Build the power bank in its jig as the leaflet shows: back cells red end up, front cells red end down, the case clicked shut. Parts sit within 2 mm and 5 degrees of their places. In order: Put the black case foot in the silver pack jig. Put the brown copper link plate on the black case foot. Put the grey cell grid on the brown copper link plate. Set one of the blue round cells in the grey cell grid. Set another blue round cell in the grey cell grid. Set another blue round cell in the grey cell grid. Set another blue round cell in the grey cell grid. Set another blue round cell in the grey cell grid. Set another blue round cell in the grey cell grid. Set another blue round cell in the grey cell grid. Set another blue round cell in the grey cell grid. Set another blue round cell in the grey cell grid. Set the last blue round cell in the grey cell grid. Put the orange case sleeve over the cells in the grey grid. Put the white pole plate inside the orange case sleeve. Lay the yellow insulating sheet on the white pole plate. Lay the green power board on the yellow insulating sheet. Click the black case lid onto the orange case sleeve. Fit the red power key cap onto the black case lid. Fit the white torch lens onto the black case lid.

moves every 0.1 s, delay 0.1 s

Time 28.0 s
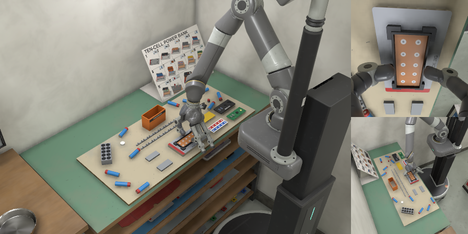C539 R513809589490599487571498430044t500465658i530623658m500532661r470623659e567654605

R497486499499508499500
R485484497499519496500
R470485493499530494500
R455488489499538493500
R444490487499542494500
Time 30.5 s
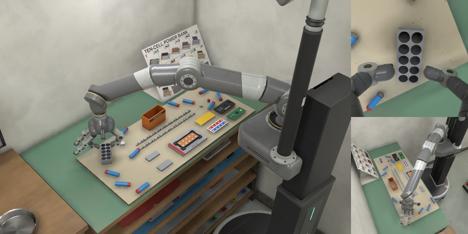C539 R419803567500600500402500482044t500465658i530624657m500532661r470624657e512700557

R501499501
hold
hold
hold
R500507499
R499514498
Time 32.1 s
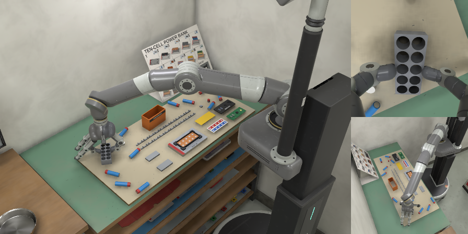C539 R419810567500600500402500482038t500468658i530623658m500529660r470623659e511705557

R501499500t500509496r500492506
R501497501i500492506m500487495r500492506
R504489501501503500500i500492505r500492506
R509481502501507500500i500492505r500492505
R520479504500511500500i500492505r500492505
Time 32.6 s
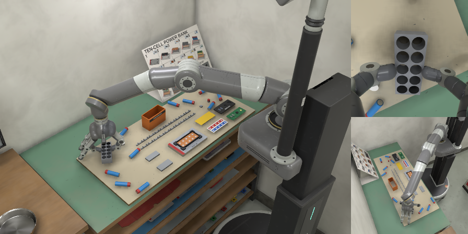C539 R420807567500600501401500486037t500468658i530610669m500529660r470611668e511702557

R531483508500513500500i500492505r500494504
R539485510501514500500i500492505r500493504
R547487510501515500500r500496502
R552490511500515500500
R556492513500515500500i500499500r500498501
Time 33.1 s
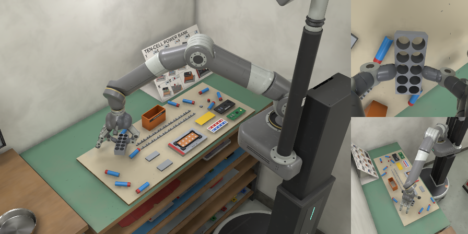C539 R441799572499600502401498512037t500468658i530599675m500529660r470601674e520677557

R558493514501515500500
R559494513501515499500r500497501
R559496513500515499500i500498501
R558498514500515500500e524474498
R558499514500515500500i500497501r500497501
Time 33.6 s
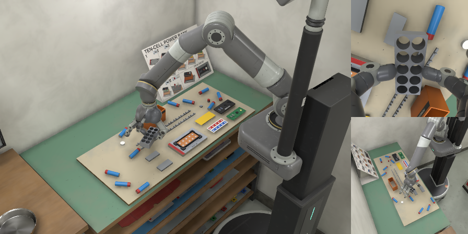C539 R472796580497600503408496540037t500468658i530598675m500529660r470597675e536655558

R559499512500515499500
R558501513501515499500
R556504514501515500500
R550506511500514500500
R537507508500510500500
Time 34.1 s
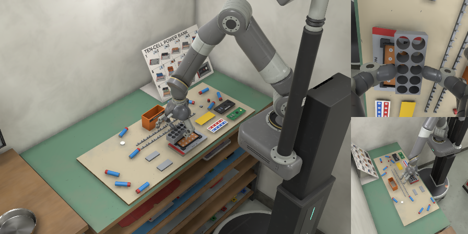C539 R503797587497600505424495564037t500468658i530595676m500529660r470595676e549644558

R523508506500506500500
R511506502
R503502501
hold
hold
hold
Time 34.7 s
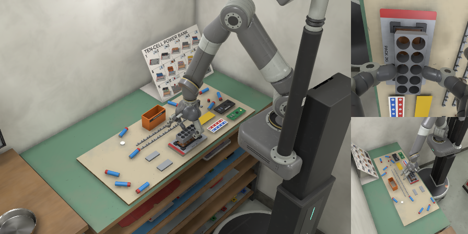C539 R512800589497600505429495570037t500468658i530595676m500529660r470595676e551642561

R500500500
R501504499502500500500
R501507499503500500500
R501508499
R500507499501500500500
R500505500
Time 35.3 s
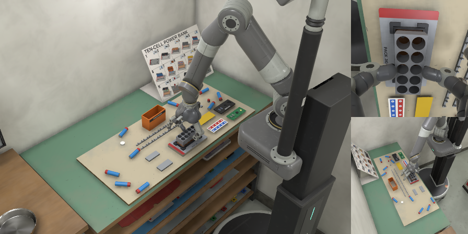C539 R512802589498600507429493570037t500468658i530595676m500529660r470595676e549644560

R500502500
R500501498
hold
R500501499497500499500
R499502501495500498500
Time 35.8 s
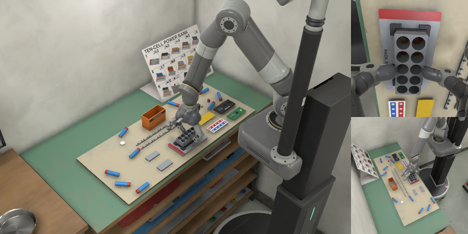C539 R512804589498600508429493570037t500468658i530595676m500529660r470595676e547645559

R499503502495500499500
R499503501496500499500
R500502501
R500502501t500507497i500499500m500490497
Rt500502499i500499500m500497499
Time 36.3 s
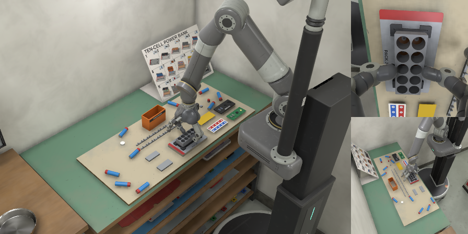C539 R512805589500600501429500570037t500468658i530595676m500529660r470595676e547647566

Rt500499500i500501500m500501500
Rt500498500i500501500m500502500
Rt500497500m500503500
Rm500503500
Ri500512494r500512494
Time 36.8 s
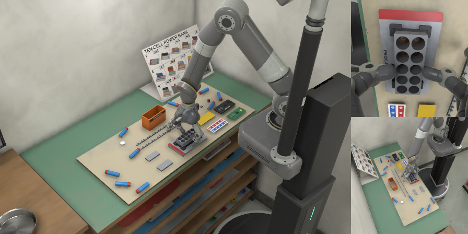C539 R512806589500600501429500570040t500467658i530596676m500530660r470595676e547647566

Ri500517491r500520489
Ri500516490r500520488
Ri500514490r500516489
Ri500512491r500511491
Ri500510492r500507494
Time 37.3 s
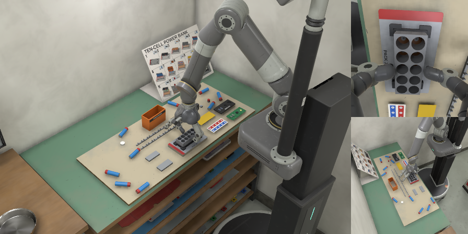C539 R512806589500600501429500570044t500465658i530614666m500532660r470617664e547647566

Rt500501500i500506495r500503497
R500499500r500505496
R500493500500497500500i500503497
R501487503500492500500t500505500m500495500r500503497
R503486514499481501500t500511500i500501499m500488500
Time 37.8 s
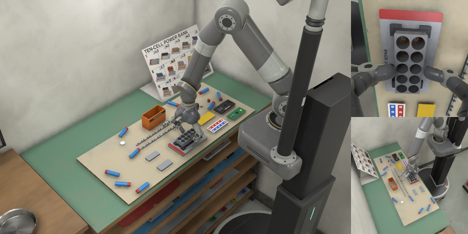C539 R512804589500600501427499569043t500466658i530624658m500532660r470624658e548646566

R504489526498470501500t500503499i500501499m500496499r500499501
R505493538498465501500t500501499i500502498m500497499r500501499
R506496544498464501500t500502500m500496500
R507498548498464501500i500503497
R507499553498463502500t500504500
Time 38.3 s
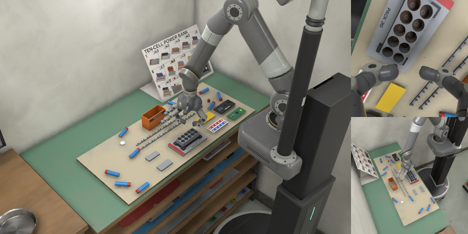C539 R514799604499600498402499521029t500472658i530621660m500524660r470624657e557644580

R507501556498463503500t500500499m500499499
R508503558499462503500t500503498i500502498m500495497r500497503
R508504558499461503500t500499500i500504497m500499500r500500501
R508506559499461504500t500502499i500503498m500496499r500498502
R508508559499462505500t500502501i500504497m500502502r500501499
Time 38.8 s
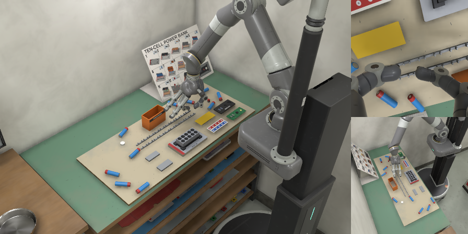C539 R518800635498600493413494450020t500475657i530621660m500519659r470624658e569653604

R508510554499463505500m500502501
R506512547500466504500
R504514533500476503500t500501500
R502513519500487502500
R501508508501495501500
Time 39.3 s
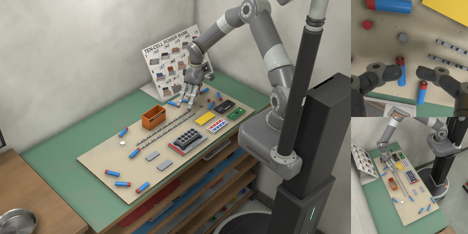C539 R521806662496599488461487409020t500477658i530624657m500520660r470623659e579669624

R500503502
R500500500
hold
R500500500
R499505500
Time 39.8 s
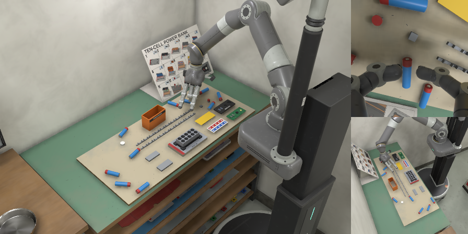C539 R521808664496599489465488407020t500477658i530625657m500520660r470623659e579671625

R499512500
R499514500
R500513500
R501510500
R500507500t500503500m500497500
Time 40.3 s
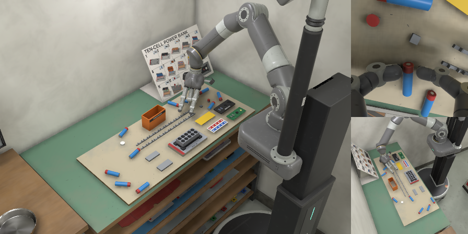C539 R521814664496599488465488407020t500477658i530625657m500520660r470623659e578675627

Rt500505500m500495500
Rt500505500m500495500
Rt500504500m500495500
Rt500500499m500498499
Rt500503497i500495504m500492495r500499501
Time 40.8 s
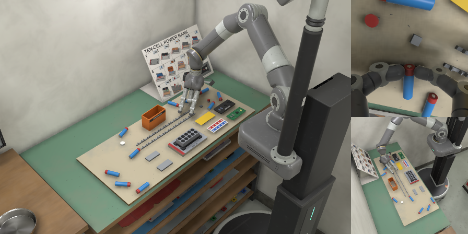C539 R521815664496599489465488407013t500481659i530625657m500516661r470623659e577676628

Rt500507495i500493506m500487492r500495504
Rt500508495i500492506m500486492r500491507
R501499500t500509496i500492506m500486493r500492507
R500490499500503500500i500492506r500492506e498492495
R499479496498507500500i500492505r500492505
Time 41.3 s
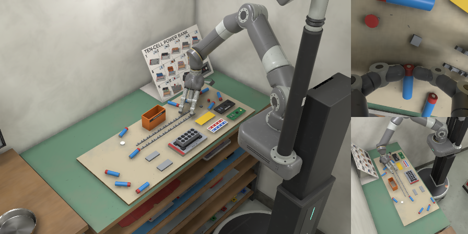C539 R521815664496599489464488407011t500481658i530615665m500515660r470614666e577676627

R497469486492515502500t500509495i500492505m500485492r500492505
R497465476485523505500i500492505r500492505
R495466465478527506500i500492505r500492505
R493471455474529506500i500492505
R490476449471528505500i500492504
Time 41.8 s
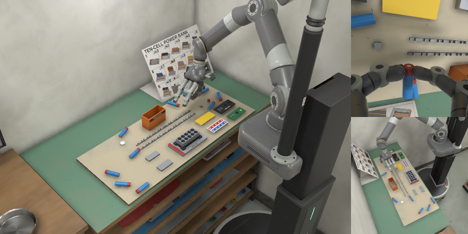C539 R519798651482593469435465433010t500481658i530603672m500515660r470602673e585667625

R490480446469527503500
R489485445468525501500
R489488444466522499500i500498501
R489491442465520498500
R488493442464518497500
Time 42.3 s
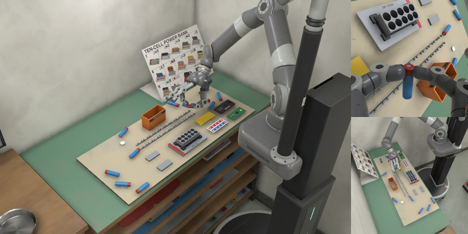C539 R513788620458565436417444498010t500481658i530596676m500515660r470600675e597669628

R489496442462515495500
R488499443461513494500
R488502448462510494500e497548520
R490504455465507495500
R492507467474504497500
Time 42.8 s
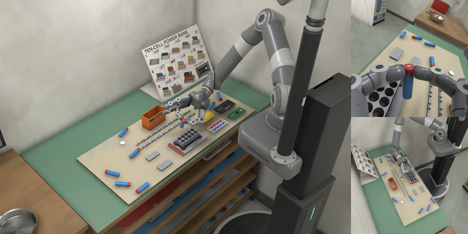C539 R506786590445519419417472549010t500481658i530595676m500515660r470600675e599688637

R495509480484501499500
R498506491493500501500
hold
hold
R499503499
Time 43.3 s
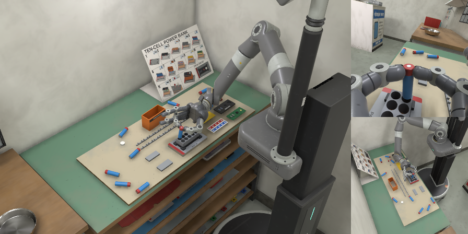C539 R505789582444503417418484555010t500481658i530595676m500515660r470600675e597704642

R498506498
R498506499500501499500
R500504500
R500503500500500499500
R499503500499500498500
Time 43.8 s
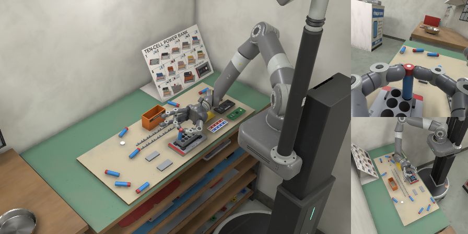C539 R504791582443503418418485556010t500481658i530595676m500515660r470600675e596705642

R498503501496500496500
R497503503494500494500
R497504503494500494500
R497505503494500495500
R499508501496500497500
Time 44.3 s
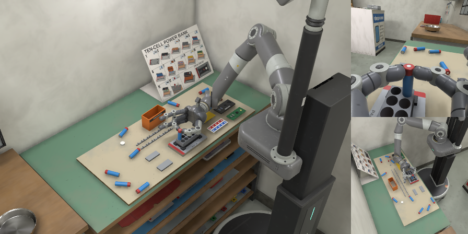C539 R503793583443502418418497557010t500481658i530595676m500515660r470600675e593707642

R500510500
R500510500
R500508500
R500504500
R500501500
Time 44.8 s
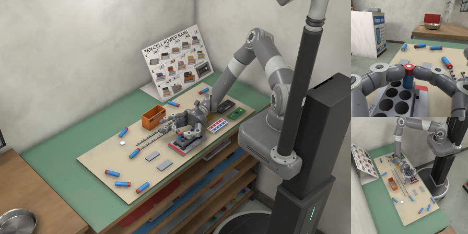C539 R502798583443500418418500557010t500481658i530595676m500515660r470600675e592712642

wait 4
R500500499
hold
hold
hold
Rt500505498m500492496
Rt500500499m500499500
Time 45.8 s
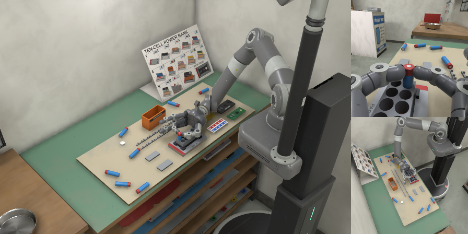C539 R502798583443501418418500557010t500481658i530595676m500515660r470600675e592712642

Rt500498500m500501500
Rt500497500m500503500
Rt500496500m500504500
hold
Rt500499500i500510495m500503500r500508495
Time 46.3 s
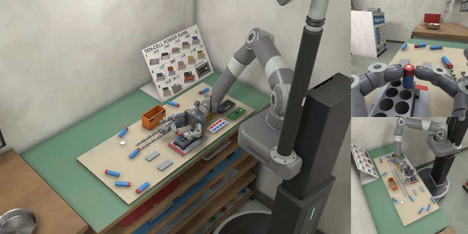C539 R502798583443501418418500557017t500478658i530595676m500518660r470600675e592712642

Ri500517491r500514491
R499496500501500499500i500517490r500518487
R499489499503500498500i500516489r500514490
R494485496506500492500i500513490r500511491e496464494
R485487492509501482500i500510492r500507494e491451489
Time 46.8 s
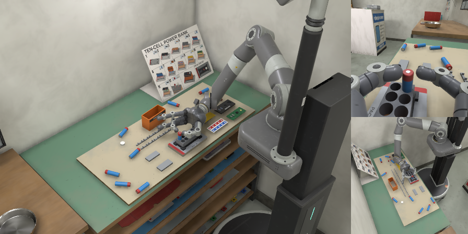C539 R502795583443505418418501557020t500477658i530616664m500520660r470619662e592709642

R476490488511503476500i500506495e478441480
R471494484512505474500
R466496481511506474500r500501499
R465497480511507475500i500501499
R466499482511508478500
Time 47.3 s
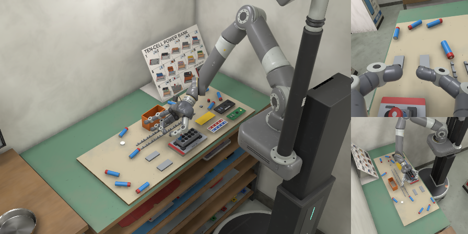C539 R487792575449545427428525565020t500478658i530624658m500520660r470624657e576679629

R467499482510509480500
R468500482510509480500e464472453
R469500483510509482500e470479458
R470501484510509485500e472485459
R472502485509510486500e472488457
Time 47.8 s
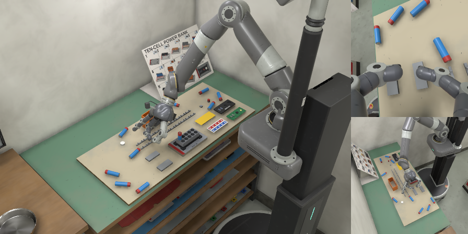C539 R470793565461574445452535580020t500478658i530624657m500520660r470624657e555662603

R472502484509510486500e471491453
R472502484510510487500e471494450
R472504484510510487500e472499448
R472504484510511487500e472504448
R472505484510511488500e473508448
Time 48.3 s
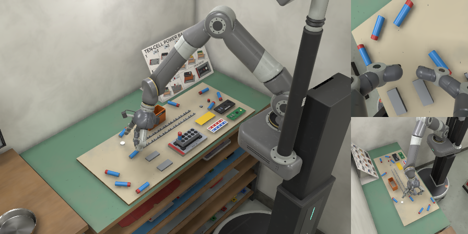C539 R455795557474590465477529593020t500478658i530624657m500520660r470624657e539658578

R470506483512512488500e472515447
R468508482513514487500e472523447
R467510482514515487500e471532449
R469511484514514488500
R474511486513513490500
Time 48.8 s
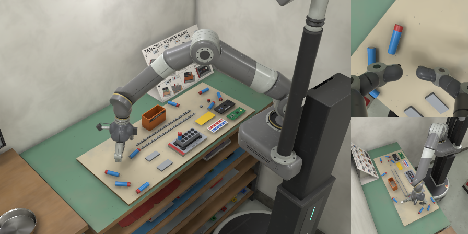C539 R437799547490599490506510599020t500478658i530624657m500520660r470624657e524669551

R477511487513512492500
R478512488512512493500
R481514489509510495500
R486517492505508498500
R492514496502505500500
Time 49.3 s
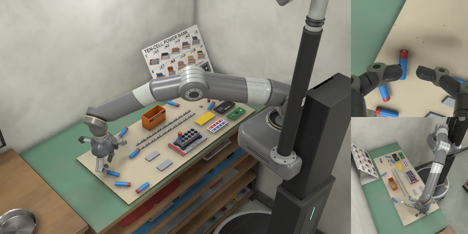C539 R426805541504599511527489596020t500478658i530625657m500520660r470624657e514694532

hold
hold
hold
hold
hold
